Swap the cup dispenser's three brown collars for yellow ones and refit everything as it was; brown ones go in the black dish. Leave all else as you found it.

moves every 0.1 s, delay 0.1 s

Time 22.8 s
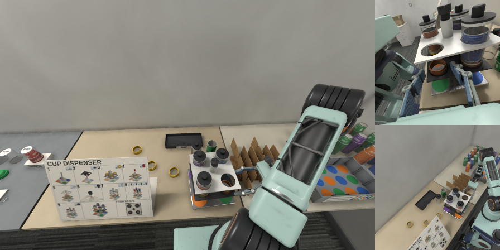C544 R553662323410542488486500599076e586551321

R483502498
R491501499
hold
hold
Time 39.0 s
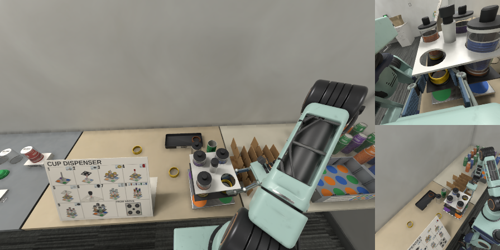C544 R547661322410542488487500599058e584548321

R500506500
R500505500
hold
hold
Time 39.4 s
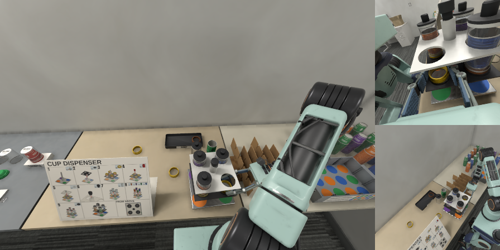C544 R546663322410542488487500599058e585550321

R500500500500500500512
hold
hold
hold
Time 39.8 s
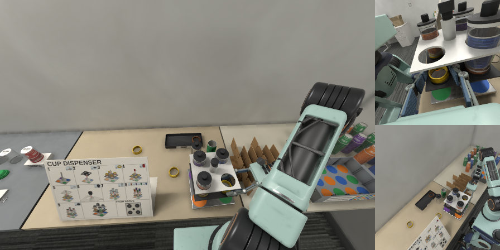C544 R546663322410542488487500599070e585550321

hold
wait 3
R510498501
R521496502
R529494503
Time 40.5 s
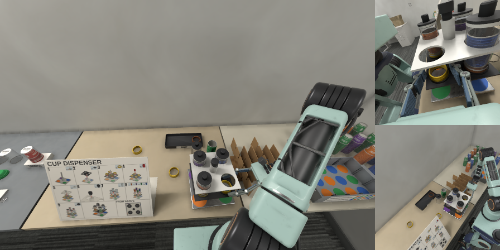C544 R549663322410542488487500599070e585550321

R531492505
R531492505
R527491508500500500506
R518486519
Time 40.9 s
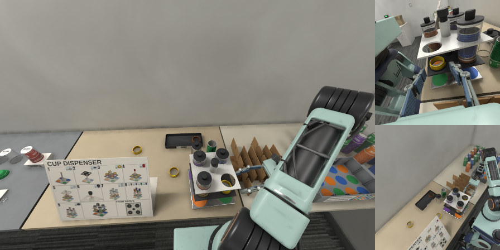C544 R562660325410542488487500599070e588551319

R509481531
R501477541
R497475546
R494474549
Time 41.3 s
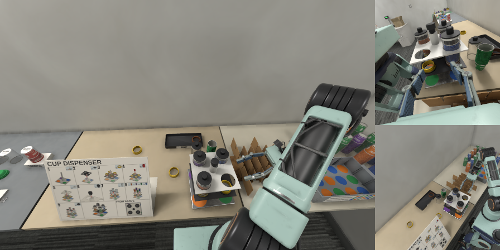C544 R566651339410542488486500599076e586550320

R491476549
R488479548
R484482548
R479488548
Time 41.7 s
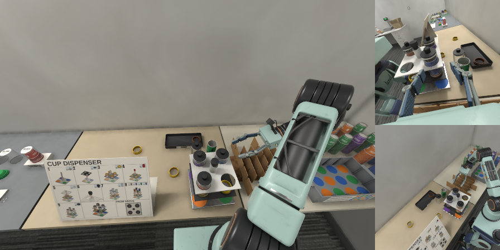C544 R562641360410543487486500599076e581549324

R474495546
R470508539
R469520529
R470530518e488518515
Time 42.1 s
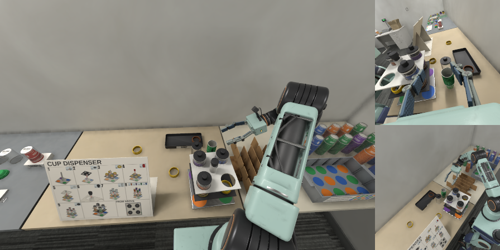C544 R550641378410542487486501599076e575554331

R475533509e490517513
R483528503
R490518500
R496510499
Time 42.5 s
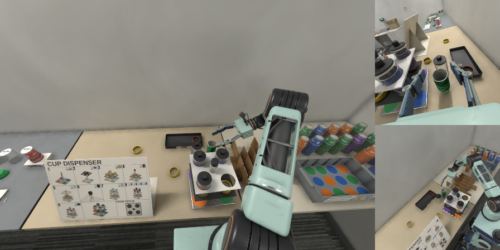C544 R541653382410542487486500599076e571562336

hold
hold
hold
R496507500
R493515499
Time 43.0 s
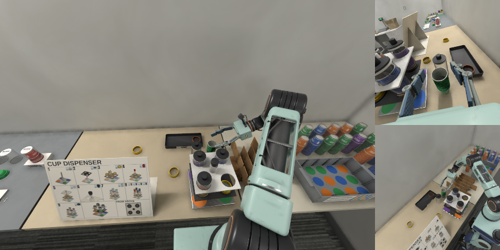C544 R540655382410542488487500599076e571563337

R492517499
R494514499
R497507500
hold
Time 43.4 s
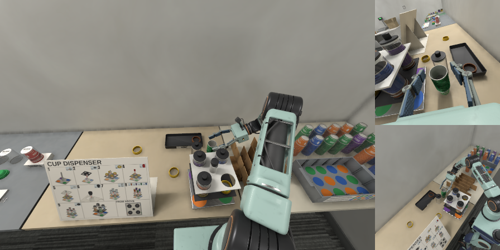C544 R537661381410542488487500599076e571567338

hold
R500500500500500500471
hold
hold
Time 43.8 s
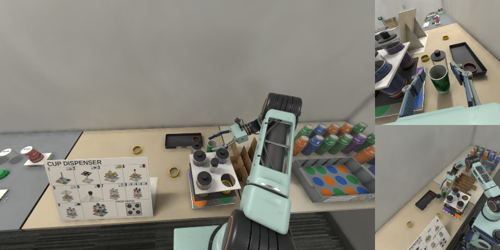C544 R537661381410542488487500599074e571567338

hold
hold
hold
hold
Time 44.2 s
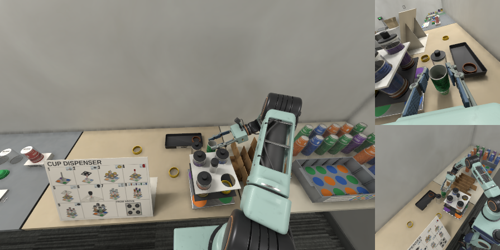C544 R537661381410542488487500599051e571567338

hold
R500490500
R500478500501500499500
R502464499501499496500
R504455497501498493500
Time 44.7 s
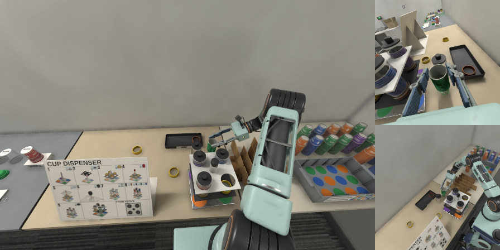C544 R537655381411544488487499599051e570563337

R509449494501498491500
R513448490501499491500
R517451486501499493500
R519453483500498494500
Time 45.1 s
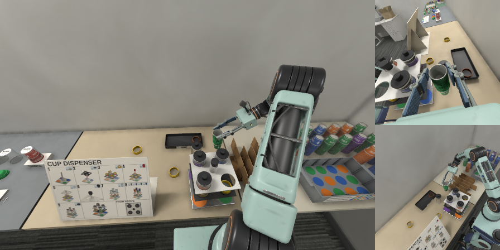C544 R542633378417555488485499599051e564542329

R521457479500498494500
R521459473500499495500
R521463467500500496500
R518468462500500498500
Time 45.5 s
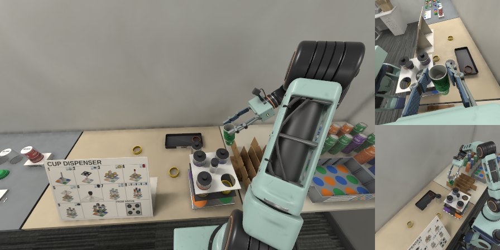C544 R551615368423562488484500599051e561527317

R513473457
R508479452499499502500
R501487449499500504500
R494495448499500506500
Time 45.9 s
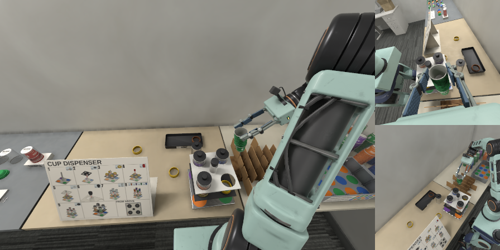C544 R555605351423563488485499599051e559516303

R486504449498500508500
R482512453497500509500
R481521462498500511500
R484525472498500511500
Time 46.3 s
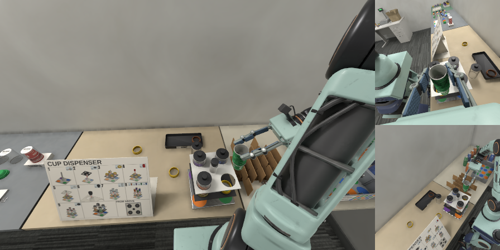C544 R549607328416552489486499599051e557511294

R491523485498500508500
R496518495499500504500
R498510499500500502500
hold
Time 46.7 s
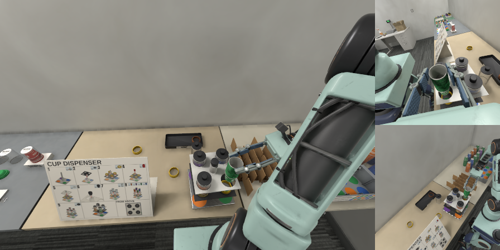C544 R546615322410542488487500599051e563516299

hold
hold
R500510501499500499500
R500520501
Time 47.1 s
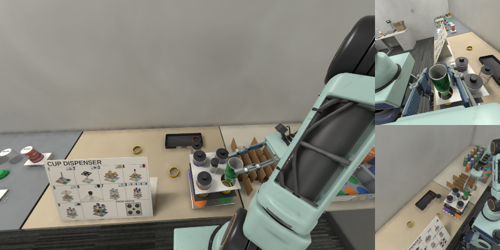C544 R546616322410543488487500599051e564516300

R500531501
R501539500
R501541500
R500539500
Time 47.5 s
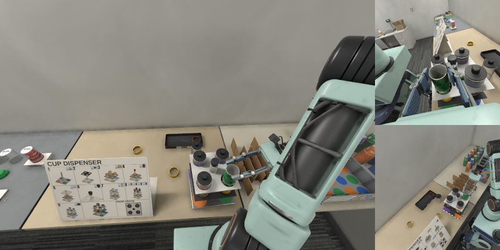C544 R546630322410542488487500599051e570523307

R500530500
R500523500
R500516500
R500512500e500508508
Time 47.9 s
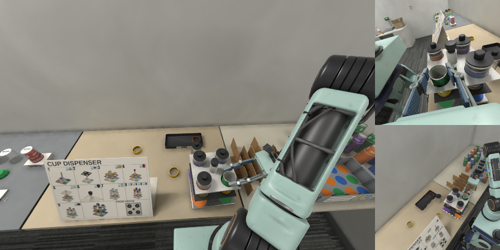C544 R546643322410543488487500599051e575532313

R500506500e498504505
Re499500501
R500500500500500499500
hold
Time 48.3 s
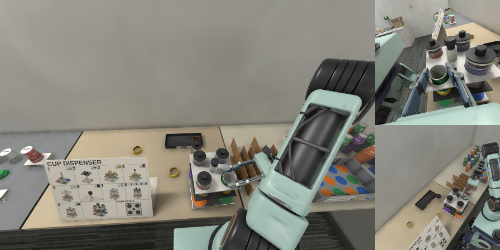C544 R546645322411543488487500599051e576534315

R500500500500500500517
hold
hold
hold
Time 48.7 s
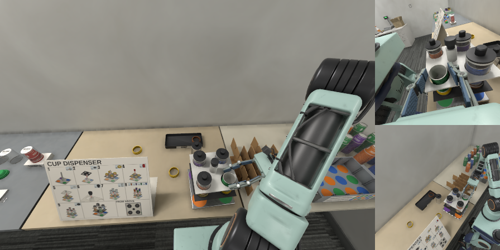C544 R546645322411543488487500599067e576534315

hold
hold
R506492501
R512482502
R517471505
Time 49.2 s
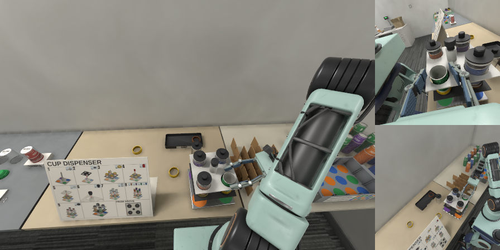C544 R547642322411543488487500599068e575533315

R518464510500499500514
R514461521
R506463532500499501500
R496470541500498502500
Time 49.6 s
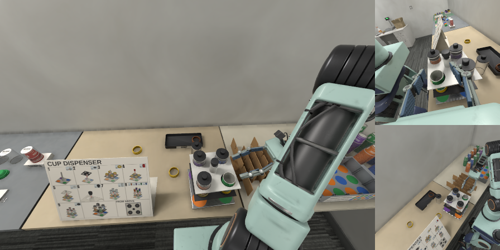C544 R554627329411544488486500599079e572527310

R489479546500498502500
R484488548500498501500
R481494549500498501500
R478501548500498501500
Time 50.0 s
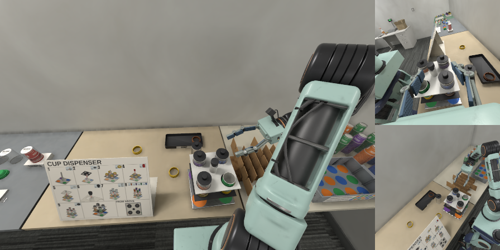C544 R549619348411543484483500598082e567527314

R476507548501498501500
R475514545501498501500
R474521542501498500500
R473527537500498500500
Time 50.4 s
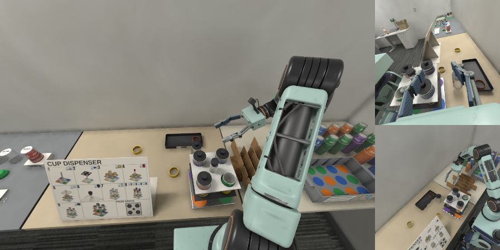C544 R539623368412542480478500598082e565536324

R473533532500498500500
R473539526501498500500
R474542519501497500500
R477541510501497500500
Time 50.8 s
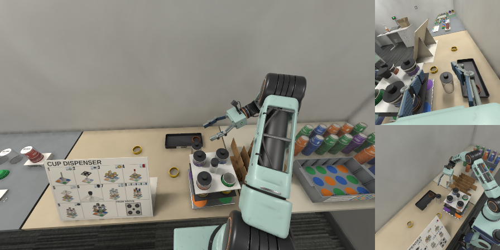C544 R528638381413542476473500596082e562550335

R480537504501498500500
R487527501501499499500
R492518499
R496509499500500500500
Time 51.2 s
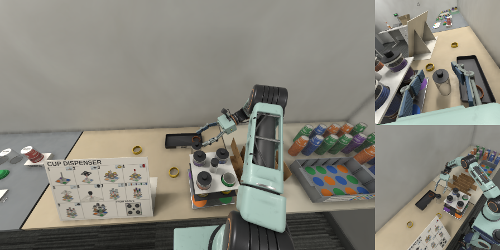C544 R521651383414542473470500595082e559561341

hold
hold
hold
R496505499
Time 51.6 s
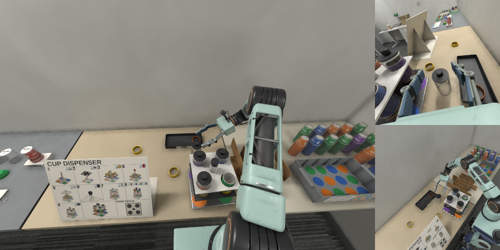C544 R520653382414542472470500595082e559563341

R491511498
R490519497
R492524498
R495526499
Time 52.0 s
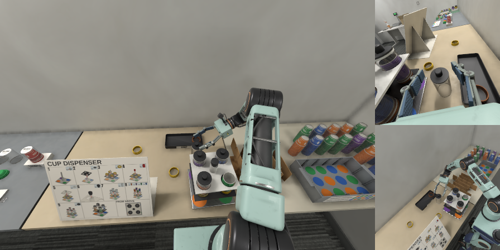C544 R517659381414542472470500595082e558565342

R496525499
R497519499
R498513500
R499507500
